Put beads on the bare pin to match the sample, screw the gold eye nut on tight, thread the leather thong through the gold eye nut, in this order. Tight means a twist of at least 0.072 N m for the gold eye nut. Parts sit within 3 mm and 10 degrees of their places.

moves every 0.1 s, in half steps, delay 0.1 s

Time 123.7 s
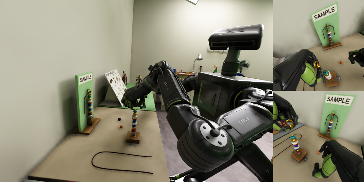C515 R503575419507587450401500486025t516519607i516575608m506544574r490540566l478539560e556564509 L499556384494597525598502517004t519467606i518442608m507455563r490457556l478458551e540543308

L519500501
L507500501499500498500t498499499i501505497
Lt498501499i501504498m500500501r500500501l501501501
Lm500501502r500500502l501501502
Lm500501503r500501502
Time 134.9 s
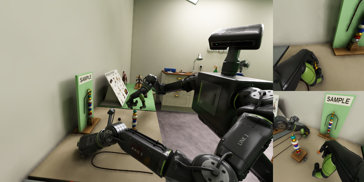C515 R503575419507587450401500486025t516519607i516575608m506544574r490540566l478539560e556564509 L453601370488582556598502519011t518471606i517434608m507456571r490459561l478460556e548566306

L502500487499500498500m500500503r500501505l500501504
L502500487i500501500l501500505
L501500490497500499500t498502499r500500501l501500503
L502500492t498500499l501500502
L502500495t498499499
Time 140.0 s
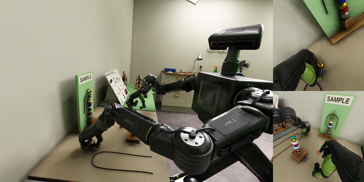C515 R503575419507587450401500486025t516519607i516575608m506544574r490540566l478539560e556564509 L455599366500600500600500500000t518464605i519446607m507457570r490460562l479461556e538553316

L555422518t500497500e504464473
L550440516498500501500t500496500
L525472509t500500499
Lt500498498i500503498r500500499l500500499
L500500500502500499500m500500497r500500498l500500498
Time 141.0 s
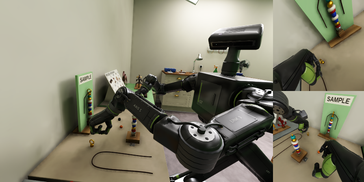C515 R503575419507587450401500486025t516519607i516575608m506544574r490540566l478539560e556564509 L464585370499600499600501500000t517461606i519449608m507457571r490460562l478461557e539547311

L476514497500494500500t499516501i498481499l500500502
L473518496500492500500t499513500i498486499m500500502r500500502l500500502
L471520497500492500500m500500502
L474520498500494500500
L480516497500496500500
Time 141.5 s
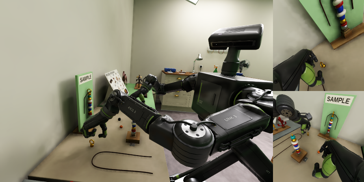C515 R503575419507587450401500486025t516519607i516575608m506544574r490540566l478539560e556564509 L457589369500600500600500506020t516478607i517428607m506457573r490460565l479461559e537548317

L487510498501496502500
hold
hold
L504498498500500500500
hold
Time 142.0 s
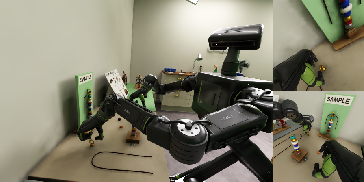C515 R503575419507587450401500486025t516519607i516575608m506544574r490540566l478539560e556564509 L454592369500600500600500508021t516479607i517428607m506457574r490460566l479461560e536549319

L502498499
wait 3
L502504499
L502512499
L504526498500502500500
L504534500t501495500i501505501
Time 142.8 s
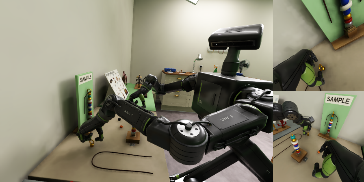C515 R503575419507587450401500486025t516519607i516575608m506544574r490540566l478539560e556564509 L454594369500600500600500508021t516479607i517428607m506457574r490460566l479461560e536550319

L505534497500502500500
L504526498t500499500i500501500
L504516498t500497499i500502499m500500499r500500499l500500499
L503506501t500502499m500499500r500500501l501500500
L502502499t500499499i501505499m500500499r500500499l500500499
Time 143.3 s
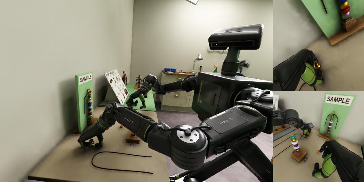C515 R503575419507587450401500486025t516519607i516575608m506544574r490540566l478539560e556564509 L454601369500600500600500507015t517474606i517432607m506457574r490460565l479461559e537554319

Lt500497499i501506499m500500497r500500497l501500498
Lt500495499i501506499r500500497
Lt500497500i500502500m500500497r500500497l501499497
Li499499500m500500497r500500497
Li499497501m500500497l500500498
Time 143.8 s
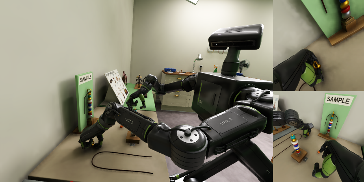C515 R503575419507587450401500486025t516519607i516575608m506544574r490540566l478539560e556564509 L454602369500600500600500507008t517471605i518438606m506457570r490460562l479461556e537554319

Lt500501501r500499498l500499498
Li499497501r500499500l500499500
Lt500502501m500500502r500499501l500500501
Lr500500502l500501502
Lm500500503r500500502l500501502
L503498501i500498501m500500502r500500502
L501498502i500503500m500500502l500500501
Lt501498500i501506500m500500499r499500500
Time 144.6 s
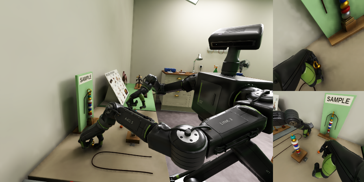C515 R503575419507587450401500486025t516519607i516575608m506544574r490540566l478539560e556564509 L454602369500600500600500507011t517472606i518434607m506457571r490459563l478461557e537554320

L503500501t501497499m500500497r500500497l501499498
hold
Lt500497499i500503499m500500497l501499498
Lm500500497r500499498l500500498
Li500502500r499499498l500500498
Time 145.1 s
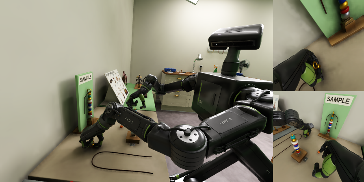C515 R503575419507587450401500486025t516519607i516575608m506544574r490540566l478539560e556564509 L454602369500600500600500507005t518469605i518440606m506457568r490459560l479460555e537554320

Lt500498500i500503500m500499498l500500498
L502498499r500499498l500499498
Lt501498500
Lt501498499i501504499r500499499
hold
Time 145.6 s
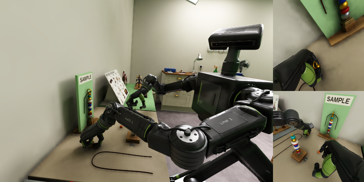C515 R503575419507587450401500486025t516519607i516575608m506544574r490540566l478539560e556564509 L454602369500600500600500507003t518467606i518441607m506456565r490458558l478459552e537554320

Lt500498499
hold
hold
L502496499
L502492499
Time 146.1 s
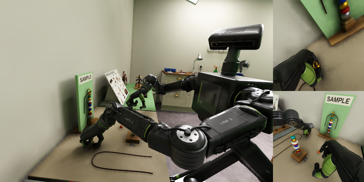C515 R503575419507587450401500486025t516519607i516575608m506544574r490540566l478539560e556564509 L454601369500600500600500507003t518466606i519442607m506456565r490458557l478459552e537554320

L502484499
L500478500
L500476500
L502480499e496486500
L502486499
